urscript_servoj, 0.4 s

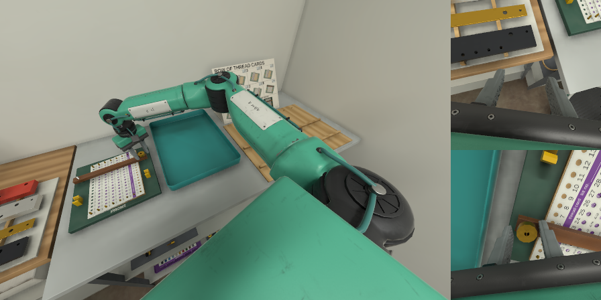R joints 93 14 -104 70 -83 80 -142, 690 -45 856, -1 -1 -100, -28 96 -1, 37. L joints 63 101 -70 126 -82 45 -13, 467 434 932, 50 -35 -79, -57 -82 0, 60. Torso joints 554. Base. Head -39 46. Camera 116 -49 1346, 53 -44 -72, -63 -77 0
servoj([1.6307, 0.2506, -1.8071, 1.2248, -1.4417, 1.3933, -2.4742]) # right
rq_move(169) # right
servoj([1.1082, 1.7679, -1.2166, 2.2016, -1.4236, 0.7848, -0.2216]) # left
rq_move(116) # left
set_torso([0.554])
set_base([0.000, 0.000, 0.0000])
set_head([-0.6864, 0.8093])

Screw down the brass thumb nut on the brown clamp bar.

servoj([1.6337, 0.2505, -1.8125, 1.2241, -1.4352, 1.3900, -1.9727]) # right
rq_move(220) # right
servoj([1.1085, 1.7673, -1.2158, 2.2019, -1.4245, 0.7860, -0.2201]) # left
set_base([0.000, 0.000, 0.0004])
